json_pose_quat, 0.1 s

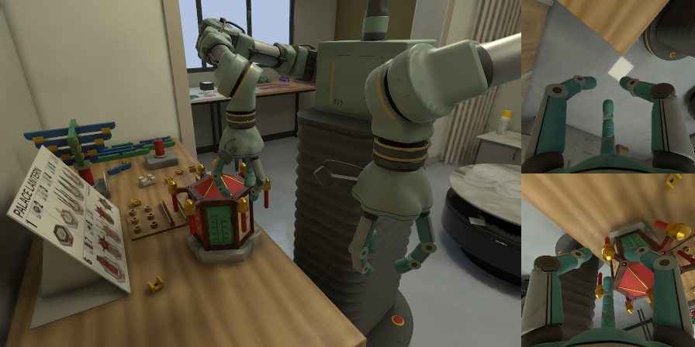R 514 12 222, 0 -4 -100, 6 -100 4, 55, tips 0 -35 146, 30 18 146, -31 18 147. L 520 345 240, 0 0 -100, -58 -82 0, 40, tips 0 28 146, 24 -14 146, -24 -14 146. Base. Camera 866 497 532, -58 -70 -41, -76 65 -2
{"right": {"position": [0.514, 0.012, 0.222], "rotation": [0.020, 0.999, 0.032, -0.001], "gripper": 0.055, "thumb": [0.000, -0.035, 0.146], "index": [0.030, 0.018, 0.146], "middle": [-0.031, 0.018, 0.147]}, "left": {"position": [0.520, 0.345, 0.240], "rotation": [0.001, -0.953, 0.302, 0.001], "gripper": 0.040, "thumb": [0.000, 0.028, 0.146], "index": [0.024, -0.014, 0.146], "middle": [-0.024, -0.014, 0.146]}, "base": [0.000, 0.000, 0.000]}

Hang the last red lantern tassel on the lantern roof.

{"right": {"position": [0.501, 0.007, 0.279], "gripper": 0.059, "thumb": [0.000, -0.037, 0.146], "index": [0.033, 0.019, 0.147], "middle": [-0.033, 0.019, 0.147]}, "left": {"position": [0.519, 0.345, 0.240], "index": [0.025, -0.015, 0.146]}}
